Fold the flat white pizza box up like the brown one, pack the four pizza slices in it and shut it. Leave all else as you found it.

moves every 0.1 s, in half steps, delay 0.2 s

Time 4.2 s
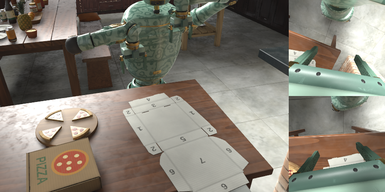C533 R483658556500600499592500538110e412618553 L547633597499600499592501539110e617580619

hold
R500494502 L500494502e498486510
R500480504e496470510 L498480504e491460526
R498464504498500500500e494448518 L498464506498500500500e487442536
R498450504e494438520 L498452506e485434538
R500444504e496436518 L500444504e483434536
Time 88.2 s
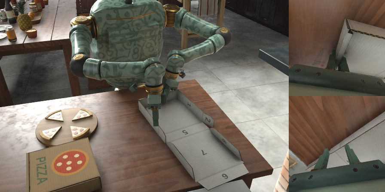C533 R506667455505598482498518598043e432616483 L514682523470594486541499409009e595618562

R480502499494468496492
R482502499496468498492
R484502497496468498492 L500502500500500500500
R488510500496476498492
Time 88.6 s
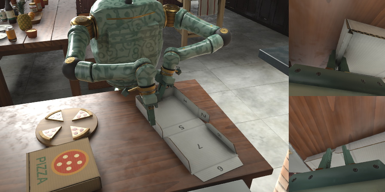C533 R502667454512597481476522595027e424619483 L513682526470594486541500409009e595619562

R490522500496486498492
R494542500498492500492
R500554500500498500493
R512542498500500500496
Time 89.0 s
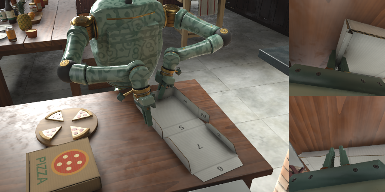C533 R499671454516597480461525589011e420623484 L513682526469594486541500409009e595619562

R524522499500500500497
R542508502
R554502502
R550500508
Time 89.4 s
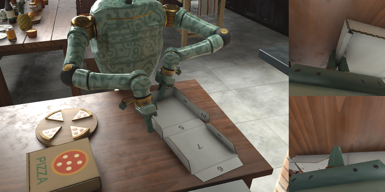C533 R503679454516597481461524589000e426626486 L513682526470594486541500409009e595619562

R539500517
R533500535
R528500549
R518500553
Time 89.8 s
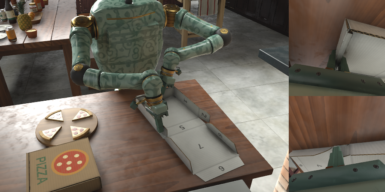C533 R513679456516597480461524589000e435626486 L513682526470594486542500409009e595619562

R502500552
R484500549
R470500547
R457500534
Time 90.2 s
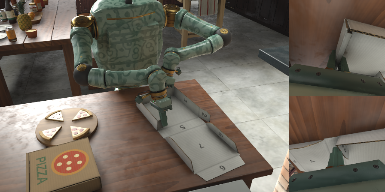C533 R515679469516597480461525589000e433627486 L513682526469594486541500409009e595619562

R449498522
R462490511
R482478503
R508458500
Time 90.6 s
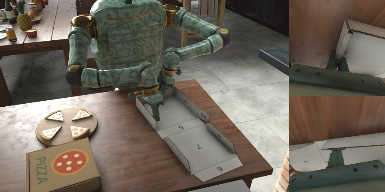C533 R506678474517597480461525589000e424627486 L512682526469594486540500408009e595619562

R528446501
R544458504
R556478508500500498500 L500498502
R576492513500498494500
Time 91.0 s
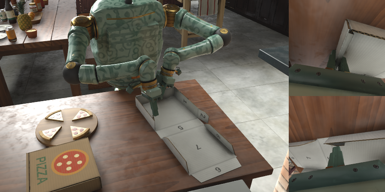C533 R512669474517597480461525589000e430621484 L513682526470594486541500409009e595619562

R593498515500498492500
R601500516498498492500
R603500518498498492500
R603500518498498492500
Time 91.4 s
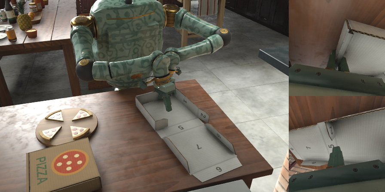C533 R528668477520596481461526588000e446621488 L513682526470594486541500409009e595619562

R603500516498498492500
R601500516498498490500
R599500518498498490500
R581504515498500492500
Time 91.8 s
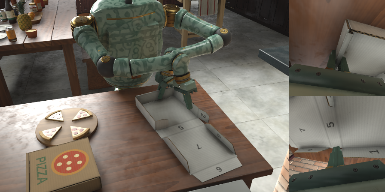C533 R553669481526595481461528588000e467621497 L513682526470594486541500409009e595619562

R560510510498500494500
R534530505
R512548500
R500546496498500498500
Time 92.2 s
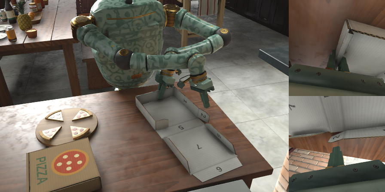C533 R567670483529594481461530587000e479619509 L513682526470594486541500409009e595619562

R494534490
R483516477
R471504465
R465500467
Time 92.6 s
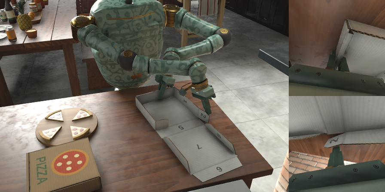C533 R566679482530593480462531587000e479623509 L513682526469594486541500409009e595619562

R463500475e461504465
R453498484e448506458
R440498496
R439498514
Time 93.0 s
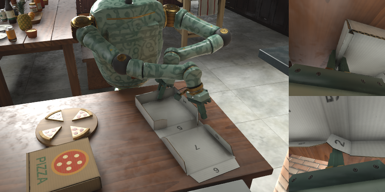C533 R557679475530593480462531587000e469624501 L513682527469594487540500408009e595619562

R449498530
R465500539
R480500543
R496500552
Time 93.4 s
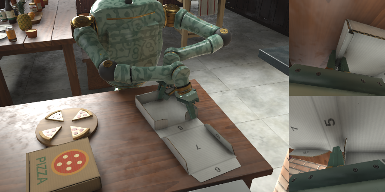C533 R547679479530593480462532587000e457628494 L513682526469594486541500409009e595619562

R506500556
R514498547
R517492531
R508478512
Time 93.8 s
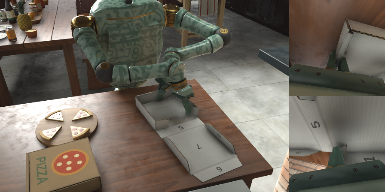C533 R547680490530593480462531587000e458629495 L513682526470594486541500409009e595619562

R496462498
R488450488
R487450483
R490470490
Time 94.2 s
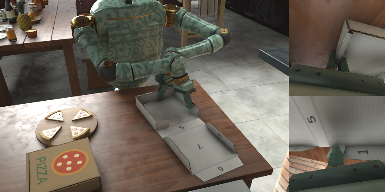C533 R548674492530593480462531587000e458625494 L513682526470594486541500409009e595619562

hold
R500498500
hold
hold
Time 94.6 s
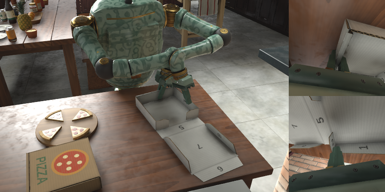C533 R546668490530593480462531587000e457623493 L513682526470594486541500409009e595619562

hold
L498498502
R498498500
L498498502
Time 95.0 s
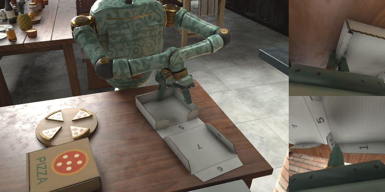C533 R546668490530593480462531587000e457623493 L513682526470594486541500409009e595619562

hold
hold
R498496502506498508540 L500500502500500500540
R496492504511498518540 L500500502500500500540
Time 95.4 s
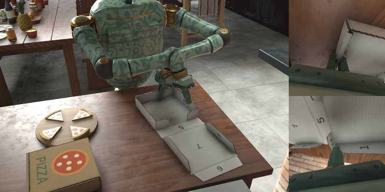C533 R546668489530593480462531587000e457623493 L512682527470594486541500409009e595619562

R496488506513498523540 L500500500500500500540
R494486504515498525540 L500494500500500500513
R492488504515498525540 L498468500
R490488504515498525540 L500440500
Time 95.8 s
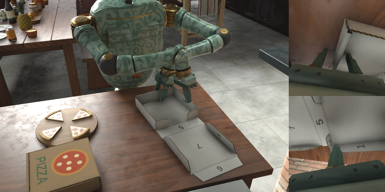C533 R545666490515598490457515589000e464617495 L512681527470594486541500409060e595618562

R476488497511502518540 L502430502
R458490486508508512540 L508432504500500498500
R435492472504514506537 L526448513502496496500
R413492463502520502500 L547466522504492494500
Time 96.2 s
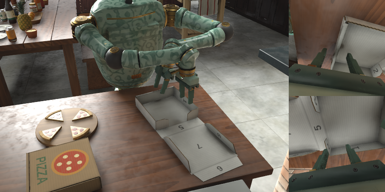C533 R538664488500600500459500591089e466613496 L514666527471595486542499409060e597608561

R405494460500522500500 L567476532506490490500
R401494458500524500500 L583478541508488488500
R399494462500524502500 L588478543510486488500
R399496466500524502500 L590478543510486488500
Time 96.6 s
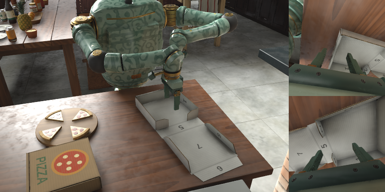C533 R517662479500600500475501597089e447613486 L530660535478597488549501413060e604601573

R397498472500526502500 L590480543508486488500
R395498476500528502500 L590480543509486486500
R395498480500528500500 L590478543511486486500
R395498484502526500500 L588478543511486486500
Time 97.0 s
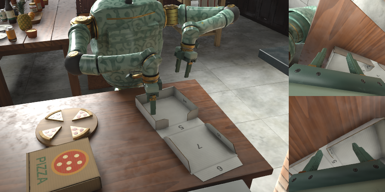C533 R497662473500600499493501600089e424611482 L548656543487599492558501418060e611596593

R392500488502528502500 L590480543509486486500
R392500492500530502500 L588480543508488488500
R394498498500530502500 L575482537508490490500
R394498502500532502500 L557486528506492490500
